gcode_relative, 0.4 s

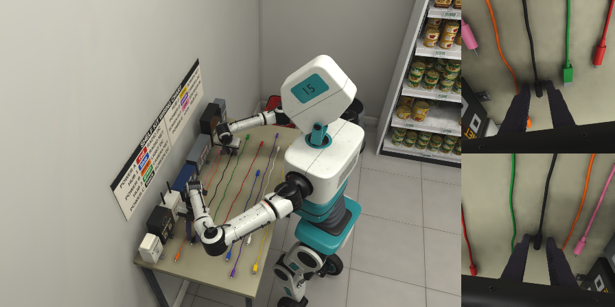R 569 -62 16, 12 -34 -93, 95 33 0, 29. L 388 454 16, -12 34 -93, -94 -33 0, 29. Base. Camera -334 969 1431, 46 -52 -72, -79 -61 -6

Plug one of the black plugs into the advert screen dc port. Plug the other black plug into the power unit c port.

T1 G91 G1 X-0.1 Y0.3 Z-0.9 A0.0 B0.0 C0.0 S0.0
T2 G91 G1 X-0.1 Y-0.4 Z-1.1 A0.0 B0.0 C0.0 S0.0
